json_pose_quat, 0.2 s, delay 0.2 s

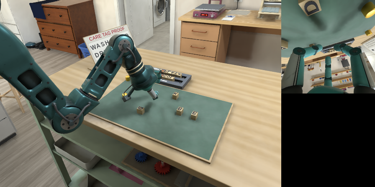R 495 -149 78, 69 4 -73, 52 67 53, 38, tips 0 -27 152, 23 14 152, -24 14 152. Base. Camera -90 -481 494, 69 46 -55, 52 -85 -6
{"arm": {"position": [0.495, -0.149, 0.078], "rotation": [0.330, 0.371, 0.852, 0.169], "gripper": 0.038, "thumb": [0.000, -0.027, 0.152], "index": [0.023, 0.014, 0.152], "middle": [-0.024, 0.014, 0.152]}, "base": [0.000, 0.000, 0.000]}

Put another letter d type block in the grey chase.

{"arm": {"position": [0.449, -0.144, 0.070], "rotation": [0.162, 0.039, 0.984, 0.062], "index": [0.023, 0.013, 0.152], "middle": [-0.023, 0.014, 0.152]}}
